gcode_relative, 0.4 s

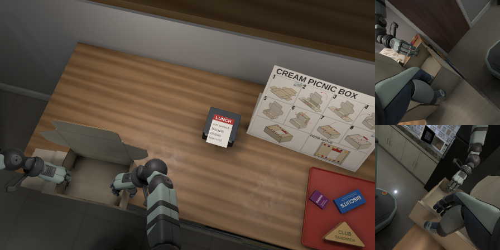R 493 -69 935, -29 4 -96, -15 99 8, 33, tips 14 16 104, 17 62 105, 4 62 105, -10 61 102. L 471 163 898, 0 0 -100, -10 99 0, 0, tips 12 -33 104, 17 -43 105, 3 -42 105, -11 -41 103. Base. Camera 406 -318 1952, 35 11 -93, 30 -95 0

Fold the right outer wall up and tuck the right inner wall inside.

T1 G91 G1 X7.4 Y29.6 Z37.3 A-1.7 B-5.3 C-8.0 S33.7
T1 M100 (thumb) 0.1 -5.2 -1.0
T1 M100 (index) 0.0 4.3 -0.5
T1 M100 (middle) 0.0 4.1 0.0
T1 M100 (ring) 0.0 4.6 0.1
T2 G91 G1 X0.0 Y1.2 Z7.1
T2 M100 (thumb) -3.9 23.0 10.0
T2 M100 (index) 0.5 -13.5 6.3
T2 M100 (middle) -0.2 -2.6 1.9
T2 M100 (ring) -1.5 -6.9 3.0
